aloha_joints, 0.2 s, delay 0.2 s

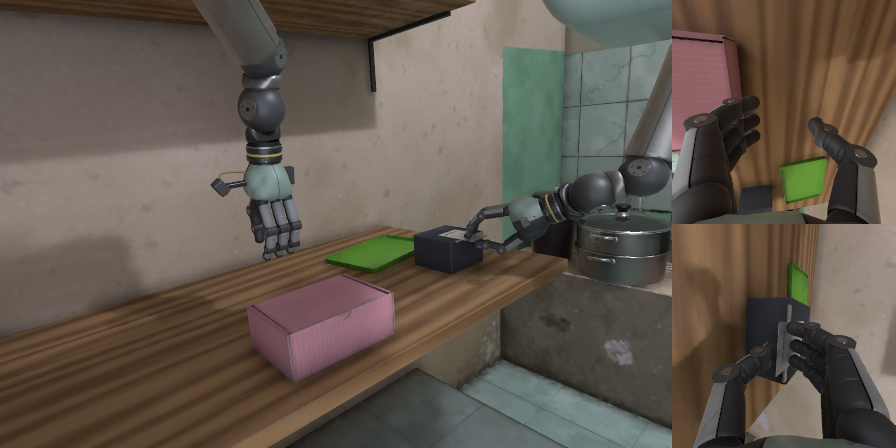R joints -33 73 -46 107 51 -1 57, 371 -414 78, 90 13 -42, 41 5 91, 11, tips 0 -14 145, 23 12 147, 0 14 146, -23 12 147. L joints 95 1 -122 75 -55 4 -26, 595 -19 149, 16 -3 -99, 96 -23 17, 56, tips 0 38 145, 23 -36 146, 0 -36 147, -23 -36 146. Torso joints 899. Base. Camera 31 426 332, 65 -73 -22, -76 -65 -9
[1.658, 0.012, -2.138, 1.308, -0.966, 0.072, -0.459, 0.45, 0.000, 0.038, 0.145, 0.023, -0.036, 0.146, 0.000, -0.036, 0.147, -0.023, -0.036, 0.146, -0.574, 1.277, -0.803, 1.868, 0.887, -0.023, 0.987, 0.08, 0.000, -0.014, 0.145, 0.023, 0.012, 0.147, 0.000, 0.014, 0.146, -0.023, 0.012, 0.147, 0.899, 0.000, 0.000, 0.000]

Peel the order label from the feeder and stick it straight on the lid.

[1.658, 0.011, -2.138, 1.306, -0.966, 0.073, -0.460, 0.45, 0.000, 0.038, 0.145, 0.023, -0.036, 0.146, 0.000, -0.036, 0.147, -0.023, -0.036, 0.146, -0.575, 1.276, -0.803, 1.866, 0.887, -0.022, 0.993, 0.00, 0.000, -0.006, 0.145, 0.023, 0.006, 0.147, 0.000, 0.007, 0.146, -0.023, 0.009, 0.147, 0.899, 0.000, 0.000, 0.000]
